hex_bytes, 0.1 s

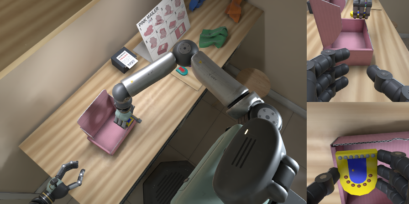R -87 1056 369, 0 100 0, -54 0 -84, 48, tips 0 -33 145, 23 33 147, 0 33 147, -23 31 147. L -289 1027 112, 57 34 75, 79 1 -61, 24, tips 0 22 145, 23 -20 147, 0 -20 146, -23 -20 147. Base. Camera 1999, 5 91 40, 100 -5 0

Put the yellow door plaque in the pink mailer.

7A28F9849800800800BC1800800800800800800800800800800800800800800800800800800CDC800800800800800800800800800800800800800800800
